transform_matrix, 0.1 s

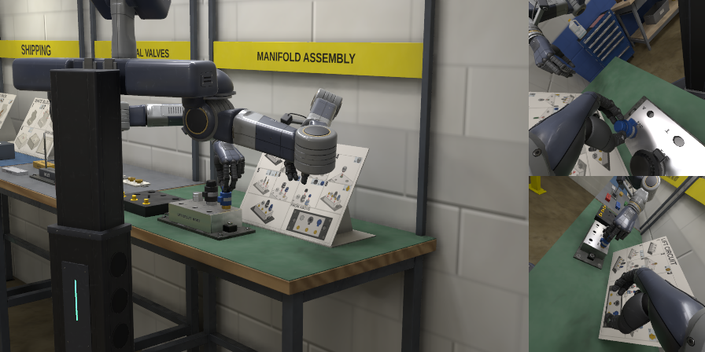R 374 -315 199, -1 0 -100, 59 81 0, 43, tips 15 18 124, 24 75 125, 6 76 125, -10 40 66, -22 39 59. L 455 -38 134, 0 -1 -100, 56 83 -1, 18, tips 15 -30 124, 24 -63 126, 6 -64 126, -10 -40 66, -22 -39 59. Base. Camera -1443 -1138 571, 88 45 -18, 45 -89 0
right matrix: -0.806 0.592 -0.006 0.374 0.592 0.806 0.000 -0.315 0.005 -0.004 -1.000 0.199; gripper: 0.043; thumb: 0.015 0.018 0.124; index: 0.024 0.075 0.125; middle: 0.006 0.076 0.125; ring: -0.010 0.040 0.066; little: -0.022 0.039 0.059
left matrix: -0.828 0.561 -0.004 0.455 0.561 0.828 -0.007 -0.038 -0.001 -0.008 -1.000 0.134; gripper: 0.018; thumb: 0.015 -0.030 0.124; index: 0.024 -0.063 0.126; middle: 0.006 -0.064 0.126; ring: -0.010 -0.040 0.066; little: -0.022 -0.039 0.059
base: 0.000 0.000 0.000

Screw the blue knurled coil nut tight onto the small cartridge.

right matrix: -0.806 0.592 -0.007 0.374 0.592 0.806 0.000 -0.315 0.005 -0.004 -1.000 0.199; gripper: 0.042; little: -0.021 0.039 0.058
left matrix: -0.827 0.562 -0.004 0.455 0.562 0.827 -0.007 -0.038 -0.001 -0.008 -1.000 0.134; gripper: 0.001; thumb: 0.017 -0.051 0.116; index: 0.022 -0.053 0.122; middle: 0.005 -0.052 0.121; ring: -0.010 -0.040 0.063; little: -0.021 -0.040 0.056
